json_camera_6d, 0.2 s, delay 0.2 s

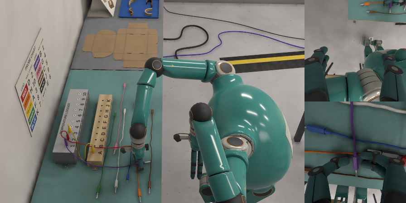R -62 298 1794, 0 72 69, -20 -67 71, 23, tips 0 -20 129, 12 19 130, -12 20 130. L 157 208 1382, 0 72 69, 4 -69 72, 126, tips 0 75 145, 12 -74 147, -12 -74 147. Base. Camera 1449, 0 -73 -69
{"right": {"position": [-0.062, 0.298, 1.794], "rotation": [-0.979, 0.140, -0.148, -0.204, -0.675, 0.709], "gripper": 0.023, "thumb": [0.000, -0.020, 0.129], "index": [0.012, 0.019, 0.130], "middle": [-0.012, 0.020, 0.130]}, "left": {"position": [0.157, 0.208, 1.382], "rotation": [-0.999, -0.027, 0.029, 0.039, -0.689, 0.724], "gripper": 0.126, "thumb": [0.000, 0.075, 0.145], "index": [0.012, -0.074, 0.147], "middle": [-0.012, -0.074, 0.147]}, "base": [0.000, 0.000, 0.000]}

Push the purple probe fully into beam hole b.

{"right": {"position": [-0.062, 0.298, 1.794], "rotation": [-0.979, 0.141, -0.149, -0.205, -0.674, 0.710], "gripper": 0.015, "thumb": [0.000, -0.016, 0.129], "index": [0.012, 0.015, 0.130], "middle": [-0.012, 0.016, 0.130]}, "left": {"position": [0.157, 0.209, 1.382], "rotation": [-0.999, -0.026, 0.029, 0.039, -0.689, 0.724], "gripper": 0.126, "thumb": [0.000, 0.075, 0.145], "index": [0.012, -0.074, 0.147], "middle": [-0.012, -0.074, 0.147]}, "base": [0.000, 0.000, 0.000]}
